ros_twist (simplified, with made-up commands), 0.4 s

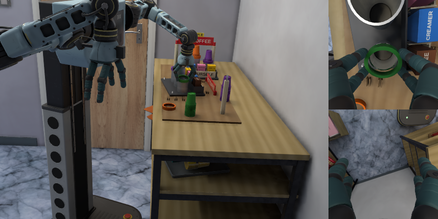R 319 -411 309, 0 0 -100, 0 100 0, 112, tips 19 -66 131, 19 66 131, -19 66 131, -19 -66 131. L 284 465 96, -9 15 -98, 90 43 -2, 49, tips 19 32 131, 19 -33 131, -19 -33 131, -19 33 131. Base. Camera 750 -1176 619, -30 87 -39, 94 35 6

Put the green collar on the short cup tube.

right_twist: {linear: {x: 0.000, y: 0.000, z: 0.000}, angular: {x: 0.00, y: 0.00, z: 0.00}}
right_gripper: {position: 0.112}
right_thumb: {thumb_x: 0.000, thumb_y: 0.000, thumb_z: 0.000}
right_index: {index_x: 0.000, index_y: 0.000, index_z: 0.000}
right_middle: {middle_x: 0.000, middle_y: 0.000, middle_z: 0.000}
right_ring: {ring_x: 0.000, ring_y: 0.000, ring_z: 0.000}
left_twist: {linear: {x: -0.007, y: 0.010, z: -0.008}, angular: {x: -0.15, y: -0.10, z: 0.00}}
left_gripper: {position: 0.033}
left_thumb: {thumb_x: 0.000, thumb_y: 0.000, thumb_z: 0.000}
left_index: {index_x: 0.000, index_y: 0.000, index_z: 0.000}
left_middle: {middle_x: 0.000, middle_y: 0.000, middle_z: 0.000}
left_ring: {ring_x: 0.000, ring_y: 0.000, ring_z: 0.000}
cmd_vel: {linear: {x: 0.000, y: 0.000}, angular: {z: 0.000}}
